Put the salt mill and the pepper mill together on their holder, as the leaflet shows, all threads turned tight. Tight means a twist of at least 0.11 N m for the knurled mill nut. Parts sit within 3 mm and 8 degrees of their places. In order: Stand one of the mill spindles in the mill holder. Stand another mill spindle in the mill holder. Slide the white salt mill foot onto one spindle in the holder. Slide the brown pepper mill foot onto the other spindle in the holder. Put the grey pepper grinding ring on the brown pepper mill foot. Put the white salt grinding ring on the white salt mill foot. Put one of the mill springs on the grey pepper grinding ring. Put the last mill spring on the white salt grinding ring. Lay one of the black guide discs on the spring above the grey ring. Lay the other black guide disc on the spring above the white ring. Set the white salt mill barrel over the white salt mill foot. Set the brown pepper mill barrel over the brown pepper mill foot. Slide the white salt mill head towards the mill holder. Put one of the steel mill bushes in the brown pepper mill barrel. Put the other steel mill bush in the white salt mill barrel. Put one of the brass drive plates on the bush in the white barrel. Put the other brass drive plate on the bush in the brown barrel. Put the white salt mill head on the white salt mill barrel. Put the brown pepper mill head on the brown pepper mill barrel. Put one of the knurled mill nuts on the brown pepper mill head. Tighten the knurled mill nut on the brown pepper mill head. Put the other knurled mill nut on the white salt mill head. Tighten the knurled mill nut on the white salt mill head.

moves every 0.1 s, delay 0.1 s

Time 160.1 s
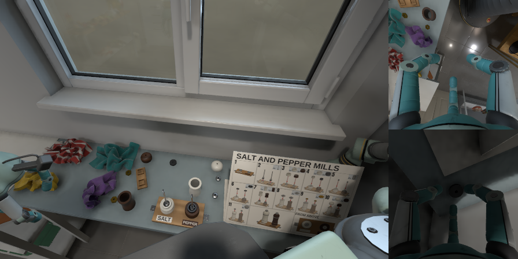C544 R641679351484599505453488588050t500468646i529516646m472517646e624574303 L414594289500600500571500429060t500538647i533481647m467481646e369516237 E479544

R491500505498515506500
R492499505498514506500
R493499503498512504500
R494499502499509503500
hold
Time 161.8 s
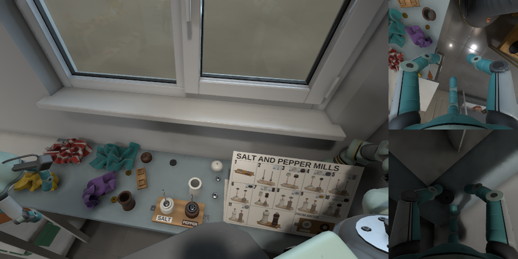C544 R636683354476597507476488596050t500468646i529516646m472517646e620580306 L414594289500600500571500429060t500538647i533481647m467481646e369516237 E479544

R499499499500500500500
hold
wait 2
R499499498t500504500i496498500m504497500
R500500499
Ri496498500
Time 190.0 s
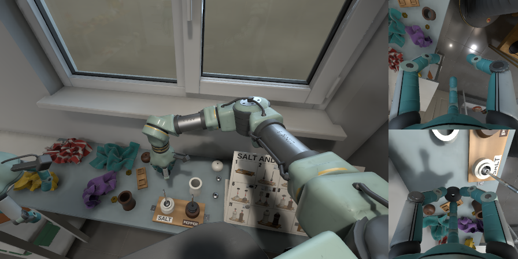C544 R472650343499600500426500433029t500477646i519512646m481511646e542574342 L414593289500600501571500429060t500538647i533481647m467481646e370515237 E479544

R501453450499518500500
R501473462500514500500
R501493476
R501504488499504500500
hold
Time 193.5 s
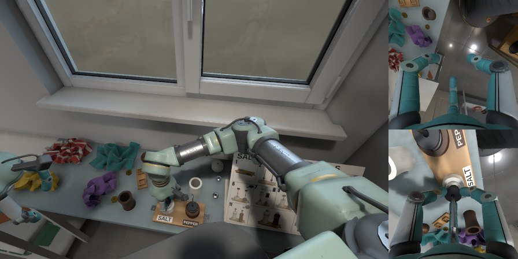C544 R474668324500600500413500450029t500477646i519512646m481511646e542592336 L414593289500600501571500429060t500538647i533481647m467481646e371515237 E479544

hold
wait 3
Rt500504499i496497499m504497499
Rt500501500i499500500m501500500
R501497500t500498500i501501500m499501500
R501495500t500497500i502501500m498501500
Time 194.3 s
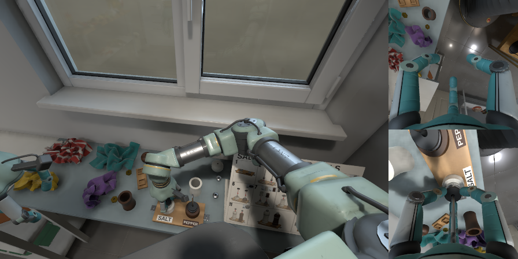C544 R474669324500600500413500450031t500476647i520512646m480512647e542592336 L414593289500600501571500429060t500538647i533481647m467481646e371515237 E479544

R501489500t500496499i503502499m497502499
R501479499t500492500i507504500m493504500
R501461499t500485500i514508500m486508500e500474510
R503446501t500481501i517509501m483509501
R513443508t500486500m486507500
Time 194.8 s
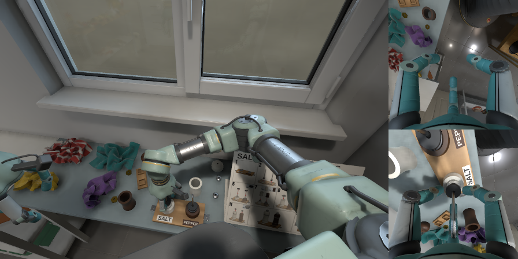C544 R474661324499600500413500450053t500464647i529518646m471517647e542585338 L414593289500600501571500429060t500538647i533481647m467481646e371515237 E479544

R527452516t500492500i508504500
R542470526m496502500
R554487534
R559501538
R559512538
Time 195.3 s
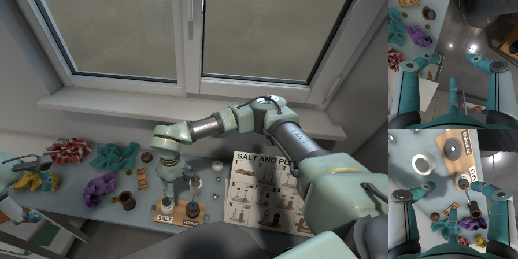C544 R487647333499600500413500450077t500453647i540523646m460523647e559575342 L414594289500600501571500429060t500538647i533481647m467481646e371515237 E479544

R547529529
R532543520500501499500
R517544510
R508535504
R503521501
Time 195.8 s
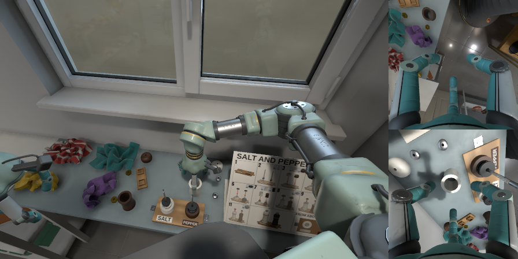C544 R502660343500600499413500451077t500453647i540523646m460523647e569582338 L414593289500600501571500429060t500538647i533481647m467481646e370515237 E479544

hold
hold
hold
hold
hold
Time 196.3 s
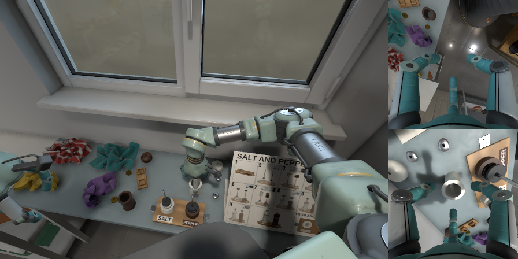C544 R502664343500600500413500451077t500453647i540523646m460523647e569584337 L414593289500600501571500429060t500538647i533481647m467481646e370515237 E479544

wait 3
R500499499
hold
hold
R500508500t500505500i496498500m504498500
R500516500500499501500
R501523499t500505500i496498500m505498500
R501522499t500505500i496498500m505497500e494511497
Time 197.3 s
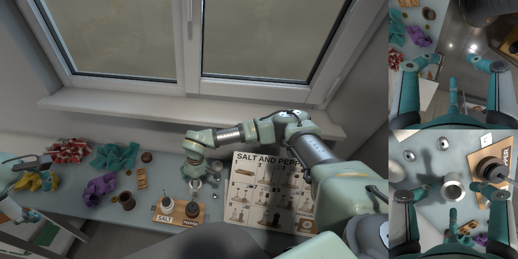C544 R502668344500600500413500450069t500458647i537521646m463521647e568586337 L414594289500600501571500429060t500538647i533481647m467481646e370515237 E479544

R501516499t500505500i496497500m505497500
Rt500505500i496497500m505497500
Rt500505500i496497500m505497500
Rt500506500i496498500m505497500
Rt500506500i496498500m505497500
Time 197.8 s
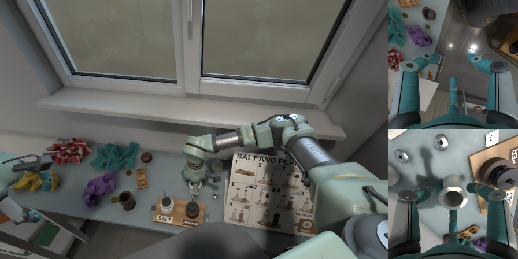C544 R502673343499600500413499450053t500466647i531518647m471517647e568588336 L414594289500600501571500429060t500538647i533481647m467481646e370515237 E479544

Rt500506500i496498500m505497500
Rt500506500i496498500m505497500
Rt500501500i496498500m501499500
Rt500505498i494497498m507496497
Rt500510496i488493495m513492494
Rt500515494i483490493m518489492
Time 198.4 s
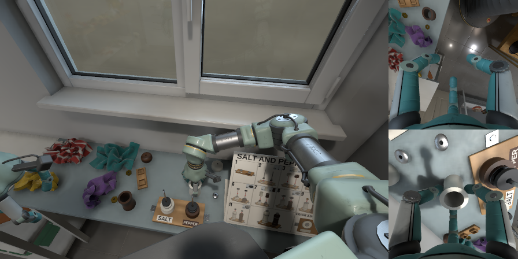C544 R502673343499600500413499450046t500470647i528516646m474515647e568588336 L414594289500600501571500429060t500538647i533481647m467481646e370515237 E479544

Rt500514495m517490493
hold
hold
R500488499
R500476498501500499500
R497457496
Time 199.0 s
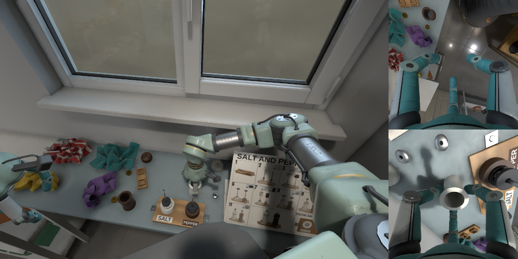C544 R502670343500600500413500450045t500471646i528516646m474515646e568586337 L414594289500600501571500429060t500538647i533481647m467481646e370515237 E479544

R494442494
R490431492
R488426491
R485426489
R480429487
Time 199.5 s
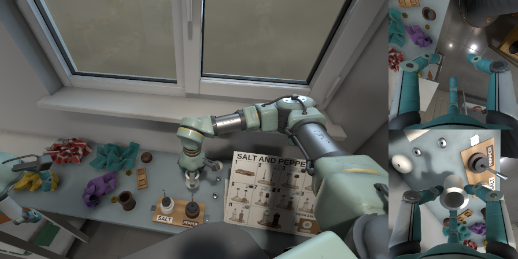C544 R498645341500600501413501450045t500471646i528516646m474515646e567572341 L414594289500600501571500429060t500538647i533481647m467481646e370515237 E479544

R470437480
R459449474
R448466467
R443485464e436495502
R450510469
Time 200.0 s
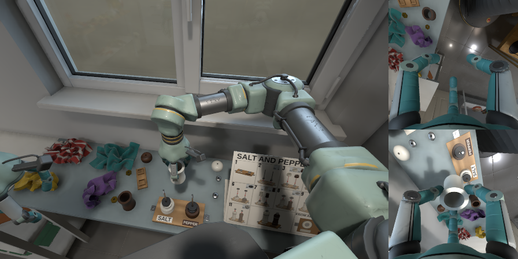C544 R482626331500600501413501450045t500471646i528516646m474515646e550563344 L414594289500600501571500429060t500538647i533481647m467481646e370515237 E479544

R462533476
R479552485
R491559492
R499552497
R501539499
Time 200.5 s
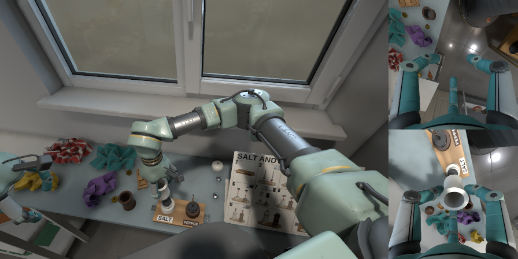C544 R472644325501600500413501450045t500471646i528516646m474515646e539575341 L414594289500600501571500429060t500538647i533481647m467481646e371515237 E479544

R501522499
R501510499
hold
hold
hold
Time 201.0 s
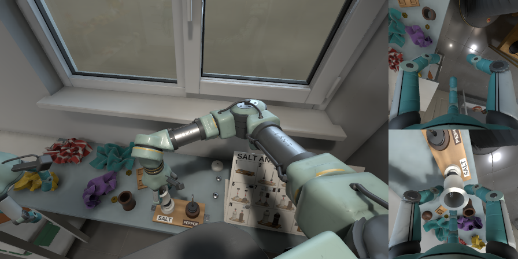C544 R472650325500600501413501450045t500471646i528516646m474515646e539579340 L414594289500600501571500429060t500538647i533481647m467481646e371515237 E479544

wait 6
R502500499
R503502499
R504504499
R505504498
R506505498
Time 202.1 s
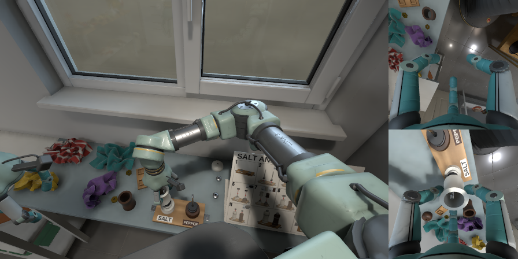C544 R472652325500600501413501450045t500471646i528516646m474515646e539580340 L414594289500600501571500429060t500538647i533481647m467481646e371515237 E479544

R506505498
R505505498
R505505499
R503506499
R503506499
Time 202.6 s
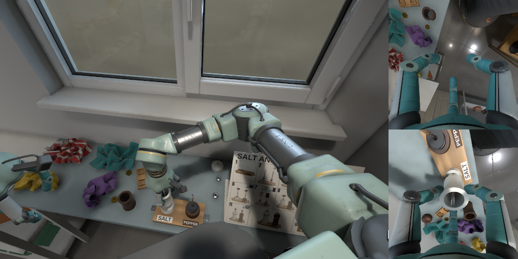C544 R474654324500600501413501450045t500471646i528516646m474515646e541582340 L414594289500600501571500429060t500538647i533481647m467481646e371515237 E479544

R502506499
R501506499
R501506499
R501506499
R502506499
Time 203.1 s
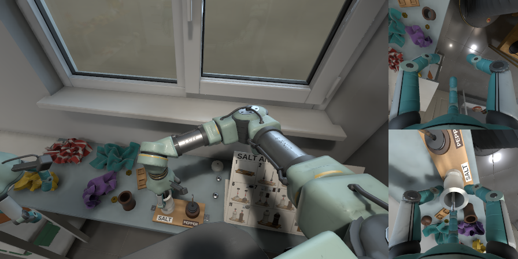C544 R474657324500600500413501450045t500471646i528516646m474515646e541584339 L414594289500600501571500429060t500538647i533481647m467481646e371515237 E479544

R502506498
R502506499
R501506499
R501506499
R500506499
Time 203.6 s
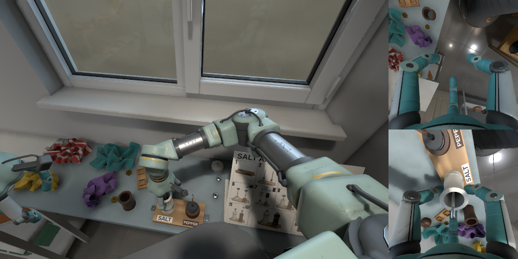C544 R474660324501600501413501450045t500471646i528516646m474515646e541585338 L414594289500600501571500429060t500538647i533481647m467481646e370515237 E479544

R500506499
R500505500
hold
R501501500
R501500499
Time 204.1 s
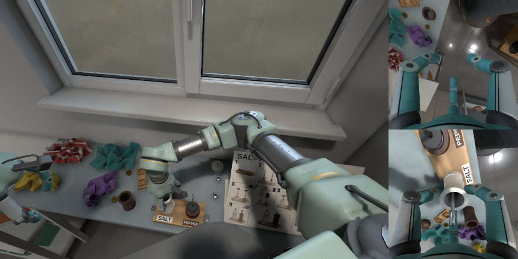C544 R474662324500600501413501450045t500471646i528516646m474515646e540587338 L414594289500600501571500429060t500538647i533481647m467481646e370515237 E479544

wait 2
Rt500509497i490493496m511494496
R501499499t500502499i497498499m503498499
R501498499t500499500i501501500m499500500
R501497499t500498500i502501500m498501500
R501491499t500497500i503502500m497502500
R501482499t500494500i504503500m495503500
R500465500t500486500i512507500m488507500
R495454500t500487500i509505500
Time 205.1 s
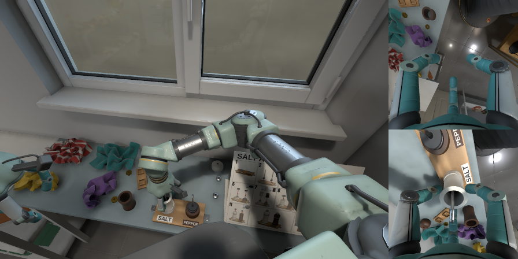C544 R474659324500600501413501450056t500465647i532518646m470518647e541584339 L414594289500600501571500429060t500538647i533481647m467481646e371515237 E479544

R478463502
R458482503
R442501504
R435512505
R434516506500501501500
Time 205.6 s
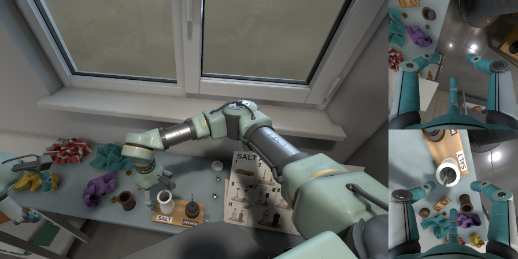C544 R460650325501600500413501450076t500454646i540523646m460523647e525580337 L414593289500600501571500429060t500538647i533481647m467481646e370515237 E479544

R435519505
R441521505
R448524504500500501500
R466525503
R482522501
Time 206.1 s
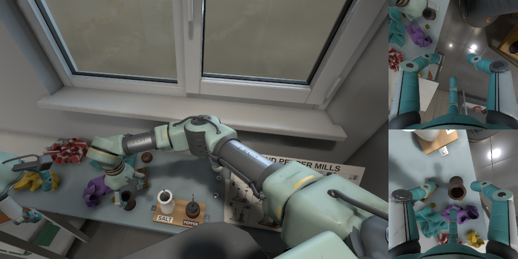C544 R435659328500600499413500451077t500454646i540523646m460523646e503585324 L415594289500600501571500429060t500538647i533481647m467481646e371515237 E479544

R495515501
R500507500
hold
hold
hold
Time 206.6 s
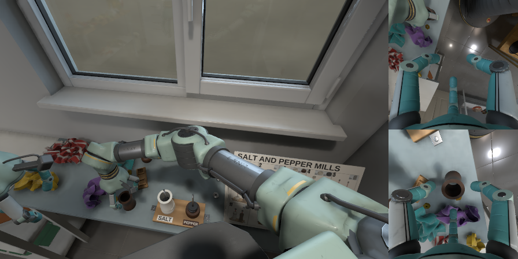C544 R432664328500600500413500451077t500454646i540523646m460523646e501587322 L415593289500600501571500429060t500538647i533481647m467481646e371515237 E479544

hold
hold
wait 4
R503498499
hold
hold
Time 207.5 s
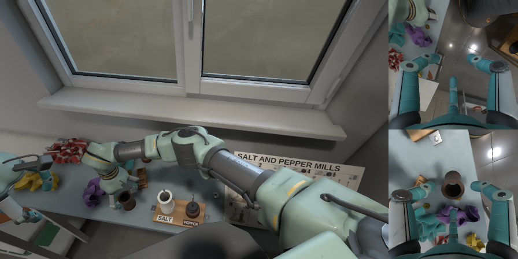C544 R432664328500600500413500450077t500454646i540523646m460523646e501587322 L415594289500600501571500429060t500538647i533481647m467481646e371515237 E479544

hold
R502508500t500504500i496498500m504498500
R503516500t500505500
R503523499t500505500m504497500
R502523499t500505500i496498500m504497500
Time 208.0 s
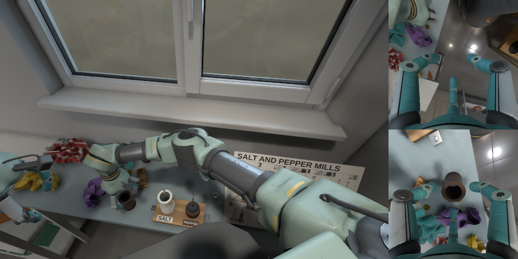C544 R433668328500600500413500450069t500458647i537521646m463521647e501589321 L415594289500600501571500429060t500538647i533481647m467481646e371515237 E479544

R502516499t500505500i496498500m504497500
Rt500505500m504498500
Rt500505500i496498500m504498500
Rt500505500i496498500m504498500
Rt500505500i496498500m504498500
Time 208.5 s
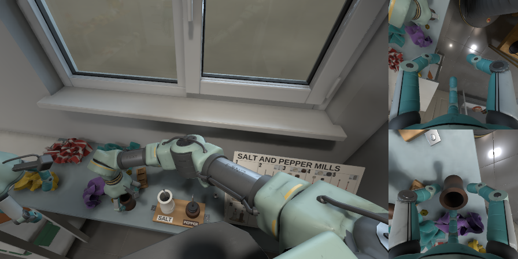C544 R433672328500600500413500450056t500465647i532519646m468518647e500592319 L415594289500600501571500429060t500538647i533481647m467481646e371515237 E479544

Rt500505500i497498500m504498500
Rt500505500i497498500m504498500
Rt500505500i497498500m504498500
Rt500500499i497498500m500499500
Rt500503499i497498499m504497499
Rt500508497i491494497m511493496
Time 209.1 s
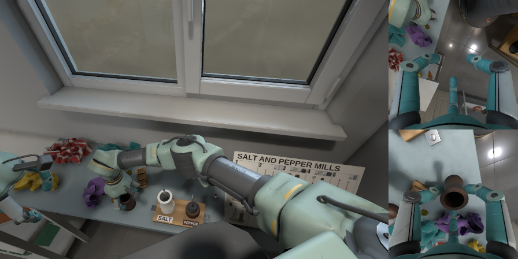C544 R433672328500600500413500450049t500469647i529517646m471517647e500592319 L415594289500600501571500429060t500538647i533481647m467481646e371515237 E479544

Rt500514495i485491494m517491493
Rt500514495i484491494m517490493
hold
hold
R501489499
R502477498501499500500
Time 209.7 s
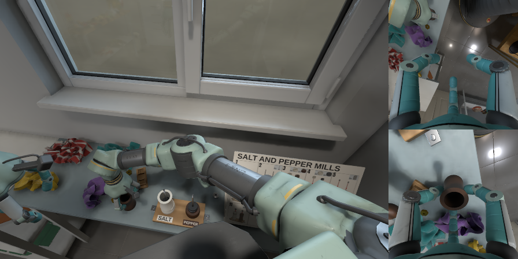C544 R433673328500600500413500450045t500471646i528516646m473516646e500592319 L415594289500600501571500429060t500538647i533481647m467481646e371515237 E479544

R507458498
R513443497
R520433497500500500500
R526429496
R531429496
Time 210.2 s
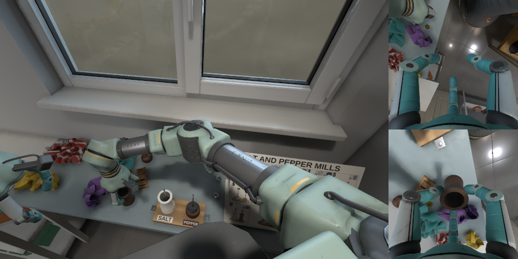C544 R437654327500600501413500450045t500471646i528516646m473516646e508579329 L415594289500600501571500429060t500538647i533481647m467481646e371515237 E479544

R536431495
R545439494
R554449493
R564464492
R571477492
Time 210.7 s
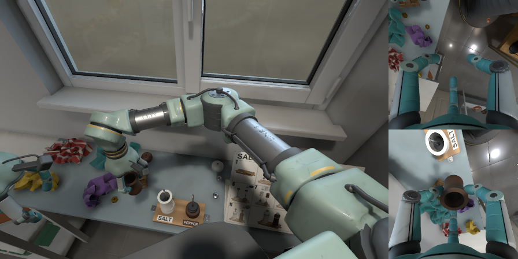C544 R453630326500600501413500450045t500471646i528516646m473516646e525565340 L415594289500600501571500429060t500538647i533481647m467481646e371515237 E479544

R575488491
R576494491
R576497491
R574502491
R564516492
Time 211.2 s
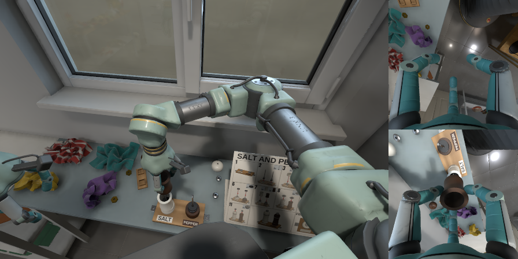C544 R482625323499600501413500450045t500471646i528516646m473516646e552564344 L414594289500600501571500429060t500538647i533481647m467481646e370515237 E479544

R549533493
R530550495
R515558498e513534492
R506553499
R502541499
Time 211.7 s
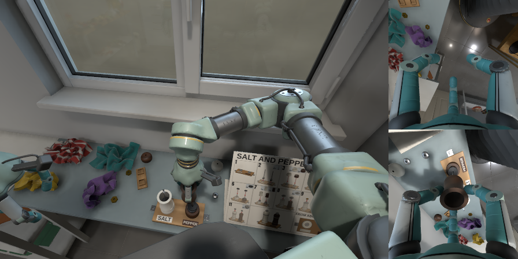C544 R497641321500600500413500450045t500471646i528516646m473516646e564575341 L414593289500600501571500429060t500538647i533481647m467481646e370515237 E479544

R500524499
hold
hold
R501500499
R501499499
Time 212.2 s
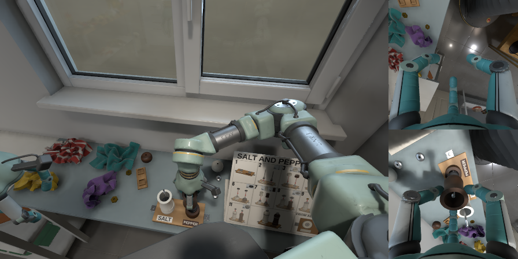C544 R498650321500600500413500450045t500471646i528516646m473516646e564579340 L414593289500600501571500429060t500538647i533481647m467481646e370515237 E479544

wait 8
R500499499
hold
hold
R501500499
R502502498
R504504497
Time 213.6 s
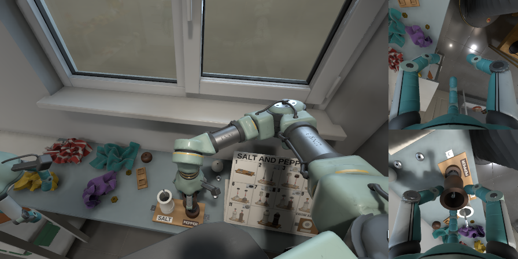C544 R497650321500600500413500450045t500471646i528516646m473516646e564579340 L414593289500600501571500429060t500538647i533481647m467481646e370515237 E479544

R505504497
R505505497
R505505497
R505505496
R504505497
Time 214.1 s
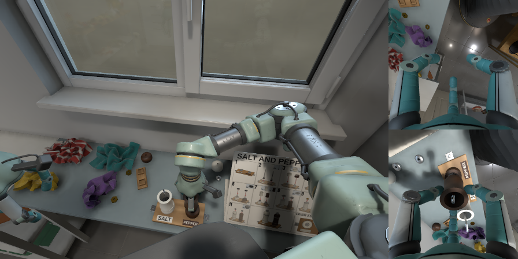C544 R499653320500600500413500450045t500471646i528516646m473516646e565581339 L414593289500600501571500429060t500538647i533481647m467481646e370515237 E479544

R503505498
R502506499
R501506499
R501507499
R500506499
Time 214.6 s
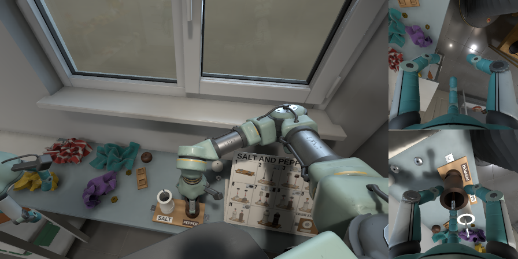C544 R500656320500600500413500450045t500471646i528516646m473516646e566582339 L414593289500600501571500429060t500538647i533481647m467481646e370515237 E479544

R500506500
R500506500
R500506500
R500506500
R500506500t500512497i484491494m515489494
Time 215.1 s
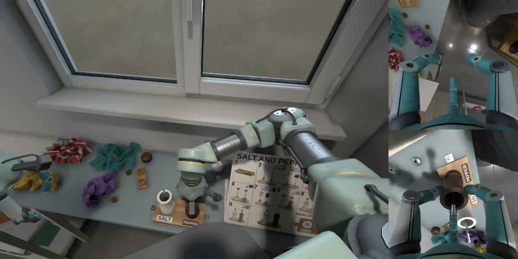C544 R499659320500600500413500450045t500471646i528516646m473516646e565584338 L414593289500600501571500429060t500538647i533481647m467481646e370515237 E479544

R500506499
R500506499
R500507499
R501505499
R501503499
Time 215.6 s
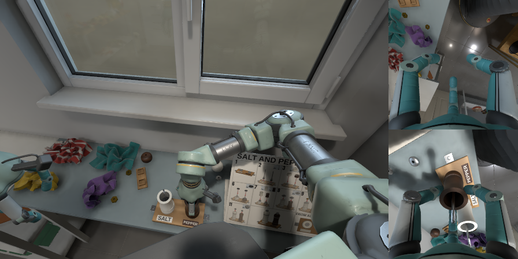C544 R499662320500600500413500450045t500471647i527516646m473515646e565586337 L414593289500600501571500429060t500538647i533481647m467481646e370515237 E479544

hold
Rt500513495m516491494
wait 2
R501500499t500506498i492495497m508495497
R501499499t500500501i500499500m500499500
Rt500498500i501501500m499500500
R501497499t500497500i502501500m498501500
R501491499t500497500i503502500m497502500
R501482499t500491500i507504500m494504500
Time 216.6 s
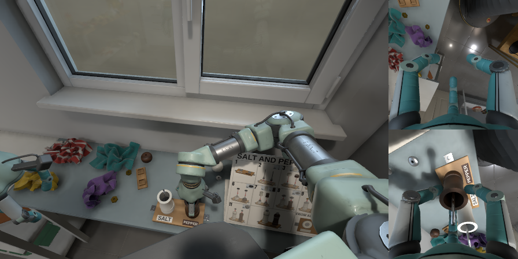C544 R499661320500600500413500450050t500468647i529517646m470516646e565586337 L414593289500600501571500429060t500538647i533481647m467481646e370515237 E479544

R501466499t500493500i506503500
R501451499i503502500m497503500
R501442499e501462511
R501442499i500500501
R501452499
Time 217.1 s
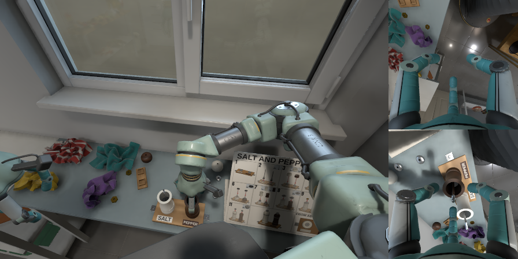C544 R499646320500600501413500450063t500460647i534520646m466520646e565575341 L414593289500600501571500429060t500538647i533481647m467481646e370515237 E479544

R501465499
R501480499
R501490499
hold
hold
